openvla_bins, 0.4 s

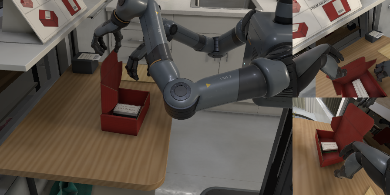R -17 -97 1297, 7 92 38, -84 26 -47, 49, tips 17 13 124, 26 79 125, 6 79 125, -15 79 121. L -132 -178 1102, 6 72 69, 97 12 -20, 30, tips 17 -25 123, 26 -70 124, 6 -73 124, -15 -71 121. Base. Camera 1487, 1 -86 -51

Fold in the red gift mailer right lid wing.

119 101 159 93 200 164 113 128 131 128 128 126 128 128 127 128 128 128 128 133 133 167 121 127 130 57 128 123 128 128 134 128 128 134 128 128 136 128 128 128 128
